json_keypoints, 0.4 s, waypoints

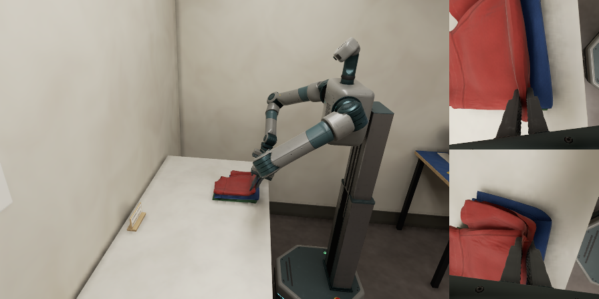R 474 -208 871, 33 11 -94, -94 0 -33, 9. L 479 -20 872, 34 -10 -93, -94 0 -34, 10. Base. Camera 513 1566 1869, 8 -90 -42, -99 -10 3
{"right": {"points": [433.8, -221.5, 983.7, 487.2, -207.9, 876.1, 459.9, -208.0, 866.5]}, "left": {"points": [437.5, -8.4, 984.0, 464.7, -19.9, 866.7, 492.7, -19.9, 877.0]}, "base": [0.0, 0.0, 0.000]}

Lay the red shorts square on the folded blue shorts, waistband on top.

{"right": {"points": [425.7, -222.3, 979.4, 477.4, -208.8, 871.3, 453.5, -208.8, 862.8]}, "left": {"points": [429.9, -8.4, 979.1, 459.1, -19.8, 862.6, 483.1, -19.9, 871.4]}, "base": [0.0, -0.1, 0.000]}
